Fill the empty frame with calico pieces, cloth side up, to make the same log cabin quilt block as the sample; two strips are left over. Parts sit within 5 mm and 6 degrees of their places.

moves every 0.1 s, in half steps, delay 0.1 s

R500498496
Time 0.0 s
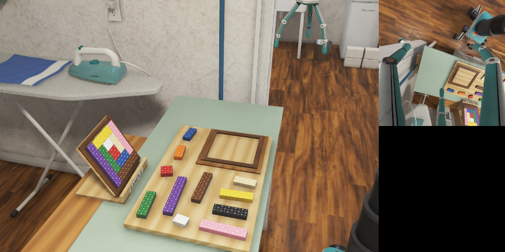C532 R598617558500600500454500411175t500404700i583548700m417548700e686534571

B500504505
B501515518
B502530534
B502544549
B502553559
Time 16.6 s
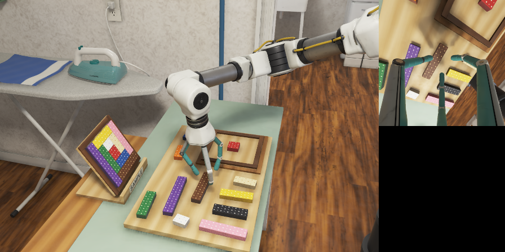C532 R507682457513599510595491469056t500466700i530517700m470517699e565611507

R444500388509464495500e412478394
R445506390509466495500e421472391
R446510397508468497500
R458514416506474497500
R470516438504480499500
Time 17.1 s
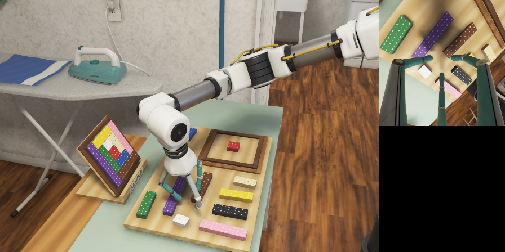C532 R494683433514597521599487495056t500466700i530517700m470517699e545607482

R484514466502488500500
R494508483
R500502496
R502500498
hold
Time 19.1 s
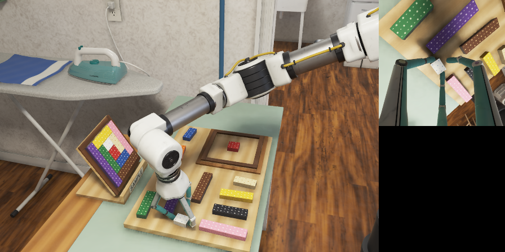C532 R489691425513596524599486504037t500473699i518510698m477516699e542608471

R502476500m503494499
R503468504500498500500
R510462515500490500500
R516458530500480500500
R522462547500470500500
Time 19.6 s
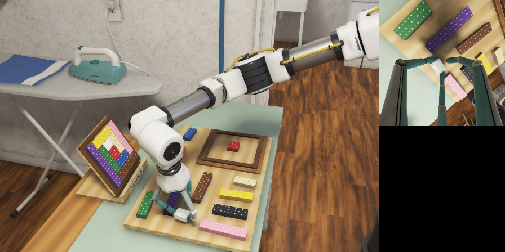C532 R490686427511596524599486507037t500473699i517510698m476515699e542606473

R527470560500464500500
R530482566500460498500
R531490570502458498500
R531494570502458498500
R532496568500458500500
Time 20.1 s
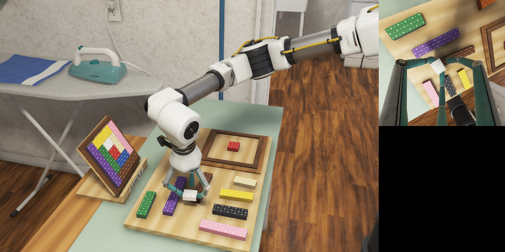C532 R496681443503596527591486539037t500473699i517510698m476515699e549602493

R532496568500458500500
R532498568500458498500
R531498570500458498500
R531498570500458498500
R531498570500458500500
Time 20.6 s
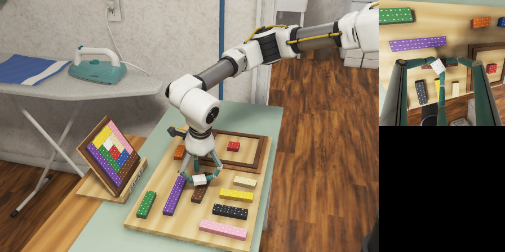C532 R502681459494596527573486567037t500473699i517510698m476515699e560597510

R531496570500458500500
R531496570500458500500
R531498570500458500500
R531498570500458500500
R531498570500458500500
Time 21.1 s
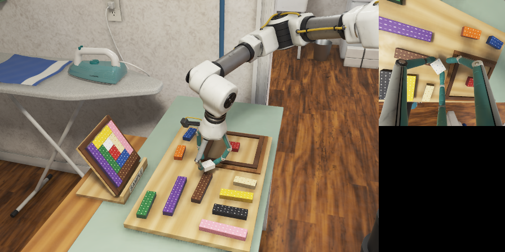C532 R508681476485596523547486587037t500473699i517510698m476515699e575592525

R529496572500458500500
R531498570500458500500
R531498570500458500500
R531498570500458500500
R531498572500456500500
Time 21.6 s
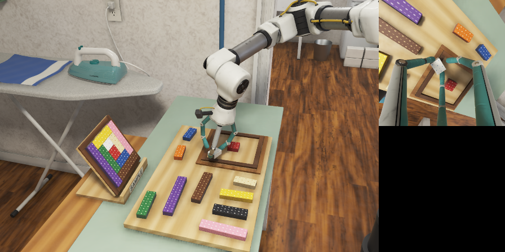C532 R514681490479596518519486597037t500473699i517510698m476515699e590586534

R529500572500456500500
R529502570500458500500
R526504566500462500500
R522506553500468500500
R517506538500476500500
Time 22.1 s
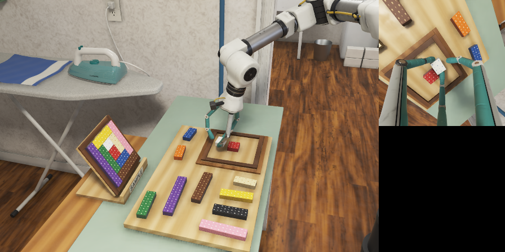C532 R520682507475596510485486598037t500473699i517510698m476515699e610579541

R510506519
R505504507500494500500
hold
hold
hold
R504504499500502500500
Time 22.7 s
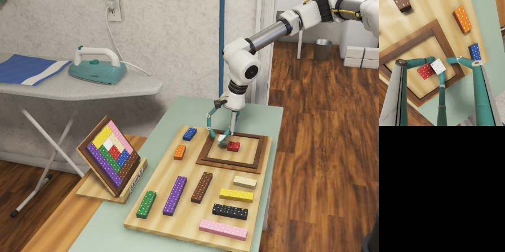C532 R521683510474596508479486597037t500473699i517510698m476515699e612578542

R506510497
R506518497
R504520497
R504518497
R504516497
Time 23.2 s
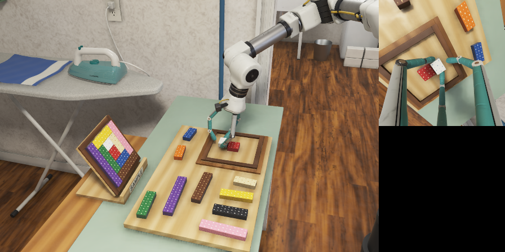C532 R522687510474596508480487597037t500473699i517510698m476515699e612579542

R504512497
R504508497
hold
hold
hold
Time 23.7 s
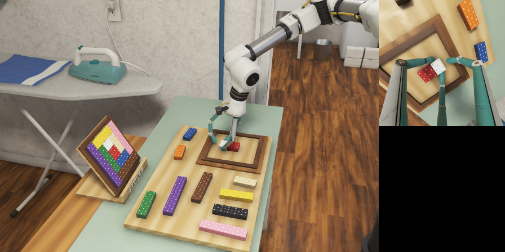C532 R522689510474596508480487597037t500473699i517510698m476515699e611580541

Rt500502500m502497499
Rt500499500m500500501
Ri501501500m499500500
Rt500498500i502501500m498501500
Rt500498500i503502500m498501499
Rt500497500i503502500m497501500
Rt500496500i508505501m496501500
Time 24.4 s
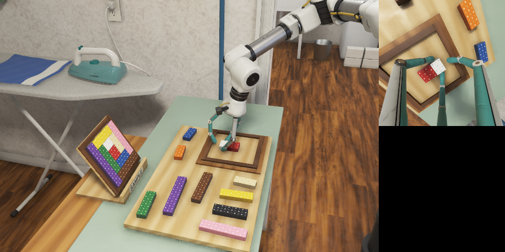C532 R522690510474596508480487597043t500470699i520511698m474517699e611580541

Ri508505501m498500500
Rm499500500
Ri503502501
hold
hold
R500492496t500494500i505503500m495503500
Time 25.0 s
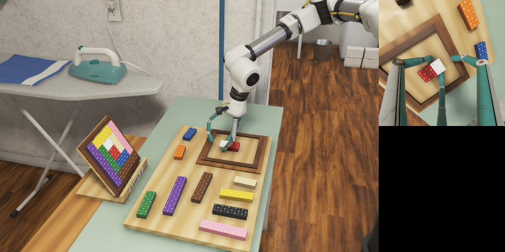C532 R522690510474596508480487597054t500467699i529517700m471517699e611580541

R502486496t500489500i510505500m490505500
R503476494t500485500i514508500m486508500
R505470491500498498500t500488500i511506500m489506500
R509466473501494492500
R516466454504488486500
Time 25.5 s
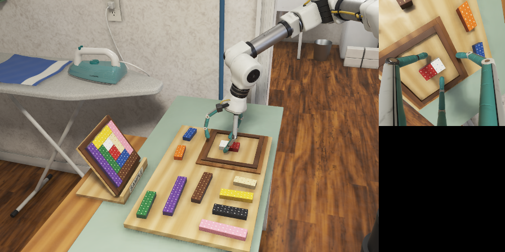C532 R523686509475596508479487597087t500450699i543525700m457525699e612579542

R523472428507482479500
R527480413509476475500
R531488401512474471500
R533494399514474471500e415526473
R533498397516474472500e404530464
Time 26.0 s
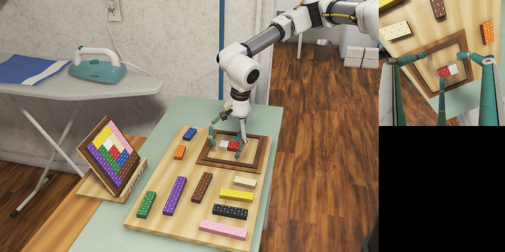C532 R530682490492599512459486590090t500449699i544526700m456526699e598583538

R533502397516472472500e399530455
R533506399515474474500
R532512405517476476500
R528516423515480480500
R521516442512484485500
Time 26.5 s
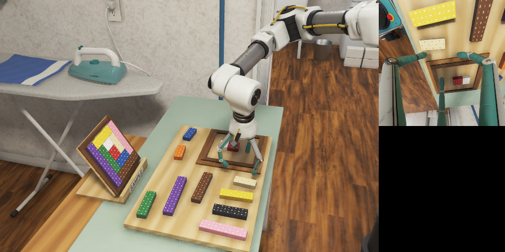C532 R537683471507597523441485579090t500449699i544526700m456526699e580589529

R512514467
R508510483502496496500
hold
R502500498
hold
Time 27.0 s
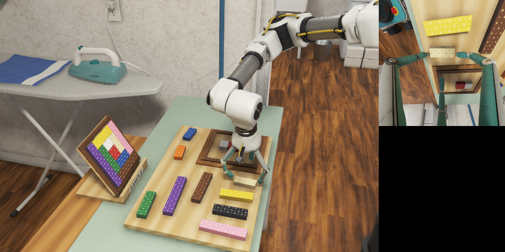C532 R540686465510596527436485575090t500449699i544526700m456526699e571594522

hold
R502504498
R502512496
R502520496
R500522496t500503500i498499500m502499500
R500518496t500509500i493496500m507496500
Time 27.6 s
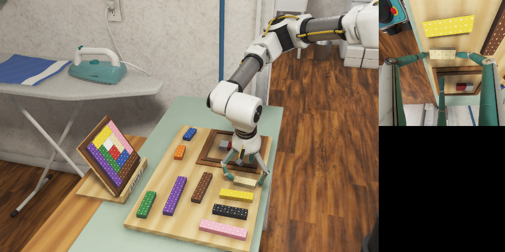C532 R540689465511596527436486576089t500449699i544525700m456526699e571595521

R500510496t500502500i497498500m503498500
R502504498t500504500i494496500m506496500
Ri495497499m505497499
R502500498t500505499i494496499
Rt500506499i494496499m504498499
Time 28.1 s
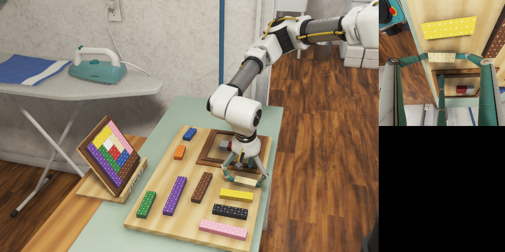C532 R540691465510596527436485576075t500454699i538523699m464520699e571596521

Ri495495499m503499500
Rt500505500i496494499
R502492498
R502486498
R500476502
R499466508
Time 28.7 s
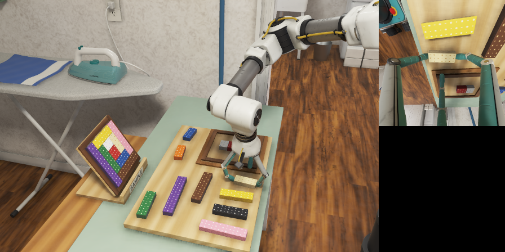C532 R540690465510596527436486576072t500455699i538524699m468519699e571596521

R498460528
R495458554500498500500
R493464584
R493472604500496500500
R491482618500496500500
